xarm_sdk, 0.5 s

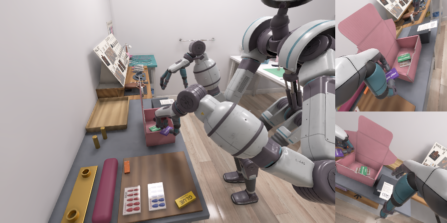R 612 -63 981, 5 11 -99, 99 10 6, 119, tips 21 -14 152, 30 130 154, 6 130 155. L 677 259 901, 3 -2 -100, -81 59 -3, 17, tips 24 -32 133, 26 -83 135, 9 -55 79. Base. Camera 696 833 1375, -4 -84 -54, -100 4 0
right.set_servo_cartesian([612.4, -63.5, 981.5, 176.4, -6.1, 96.3])
right.set_gripper_position(850)
right.move_thumb(21.3, -13.6, 151.9)
right.move_index(29.9, 129.6, 153.6)
right.move_middle(5.8, 130.2, 154.5)
left.set_servo_cartesian([677.3, 258.7, 901.5, -178.3, 0.1, -126.0])
left.set_gripper_position(121)
left.move_thumb(24.2, -32.0, 133.2)
left.move_index(25.5, -83.4, 135.0)
left.move_middle(8.9, -55.4, 79.3)
base.move(0.0, 0.0, 0.0)

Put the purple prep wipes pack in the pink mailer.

right.set_servo_cartesian([612.2, -63.3, 981.6, 176.4, -6.2, 96.3])
right.move_thumb(21.2, -13.5, 151.9)
right.move_middle(5.7, 130.2, 154.5)
left.set_servo_cartesian([712.9, 159.6, 903.9, -178.2, 0.0, -140.4])
left.set_gripper_position(12)
left.move_thumb(24.8, -36.1, 131.7)
left.move_index(26.6, -78.7, 133.2)
left.move_middle(8.9, -55.4, 79.2)
base.move(0.1, -0.2, 0.0)
